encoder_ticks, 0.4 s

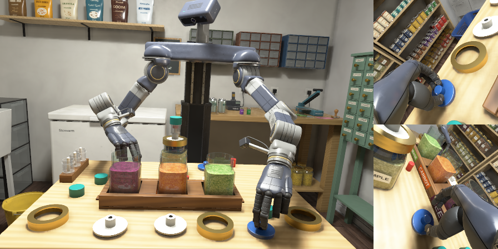R joints 78 39 -68 99 69 -77 -42, 468 -267 880, 10 10 -99, 70 70 14, 46, tips 15 16 125, 24 77 126, 6 77 126, -10 40 66, -21 39 60. L joints 13 64 -57 37 62 -43 -19, 732 96 850, 12 -7 -99, -86 50 -14, 18, tips 15 -29 125, 24 -62 126, 7 -62 126, -10 -40 66, -22 -39 60. Torso joints 570. Base. Camera 1277 -132 1187, -98 6 -19, 5 100 5
2933,2487,1273,3174,2830,1173,1566,46,15,16,125,24,77,126,6,77,126,-10,40,66,-21,39,60,2196,2772,1394,2469,2755,1563,1837,18,15,-29,125,24,-62,126,7,-62,126,-10,-40,66,-22,-39,60,570,0,0,2048

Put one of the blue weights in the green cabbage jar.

2933,2487,1273,3173,2830,1173,1567,38,15,19,125,24,73,126,6,73,125,-11,40,66,-21,38,60,2196,2772,1395,2468,2755,1562,1836,1,16,-40,122,23,-56,125,6,-57,124,-10,-40,64,-21,-40,58,570,0,0,2048
